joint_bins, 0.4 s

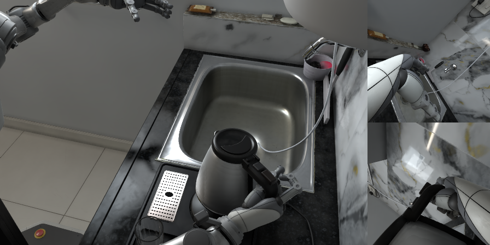R joints 51 10 -24 61 133 -23 -9, 793 128 207, -3 98 19, 98 -1 19, 0, tips 24 80 122, 25 84 104, 5 44 65, -13 38 55. L joints -40 52 63 126 -99 45 -94, 394 527 342, 82 -53 -23, -51 -85 13, 104, tips 9 10 133, 25 -112 135, 6 -113 135, -11 -113 131. Torso joints 727. Camera 759 -405 809, -21 71 -68, 96 27 -1

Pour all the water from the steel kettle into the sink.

122 121 144 111 131 100 110 0 128 128 128 128 128 128 128 128 128 128 128 128 128 127 127 128 128 127 127 255 128 128 128 128 128 128 128 128 128 128 128 128 130
